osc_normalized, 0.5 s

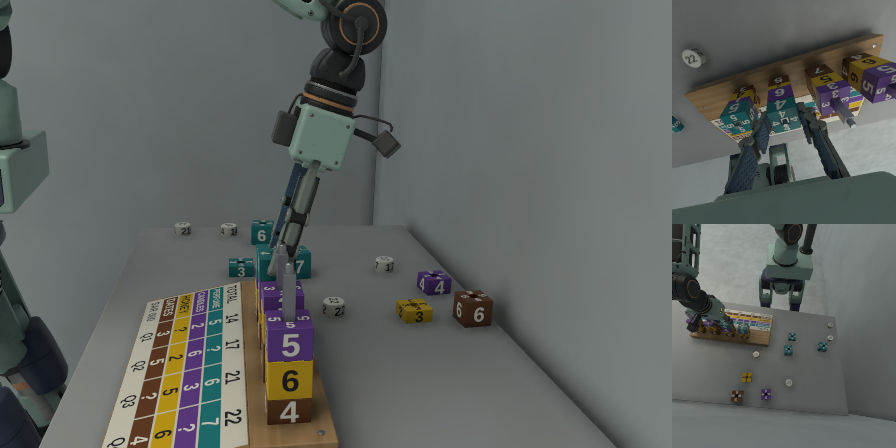R 434 -286 956, -28 3 -96, -10 -100 0, 43. Base. Camera 308 -993 1197, 25 93 -27, 97 -25 4

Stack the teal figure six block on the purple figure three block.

[0.000, 0.000, 0.012, 0.000, 0.000, 0.000, 0.16, 0.000, 0.000, 0.000]
